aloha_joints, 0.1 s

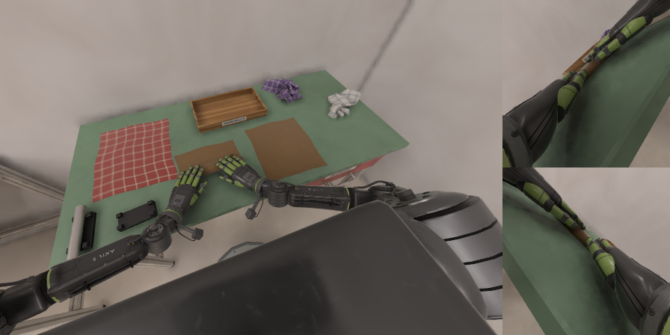R joints 14 43 -63 115 -26 -35 67, 403 -68 818, 41 24 -88, 76 44 48, 30, tips 55 104 75, 27 145 94, 4 152 104, -18 145 97, -40 123 85. L joints 36 50 -90 116 -37 -43 93, 400 85 818, 42 -24 -88, -76 44 -48, 31, tips 55 -104 74, 27 -145 95, 4 -154 102, -18 -144 98, -40 -123 85. Torso joints 474. Base. Head -20 58. Camera 84 -23 1428, 50 -18 -85, -34 -94 0
[0.623, 0.868, -1.578, 2.017, -0.643, -0.743, 1.618, 0.32, 0.055, -0.104, 0.074, 0.027, -0.145, 0.095, 0.004, -0.154, 0.102, -0.018, -0.144, 0.098, -0.040, -0.123, 0.085, 0.242, 0.754, -1.097, 2.005, -0.462, -0.611, 1.170, 0.31, 0.055, 0.104, 0.075, 0.027, 0.145, 0.094, 0.004, 0.152, 0.104, -0.018, 0.145, 0.097, -0.040, 0.123, 0.085, 0.474, 0.000, 0.000, 0.000, -0.348, 1.012]

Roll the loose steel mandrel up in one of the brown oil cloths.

[0.644, 0.854, -1.575, 1.986, -0.604, -0.725, 1.605, 0.30, 0.056, -0.104, 0.075, 0.025, -0.140, 0.101, 0.004, -0.154, 0.102, -0.017, -0.144, 0.097, -0.040, -0.123, 0.086, 0.272, 0.743, -1.104, 1.973, -0.429, -0.602, 1.157, 0.29, 0.055, 0.104, 0.075, 0.026, 0.140, 0.100, 0.004, 0.153, 0.102, -0.018, 0.145, 0.098, -0.040, 0.123, 0.085, 0.474, 0.000, 0.000, 0.000, -0.347, 1.012]
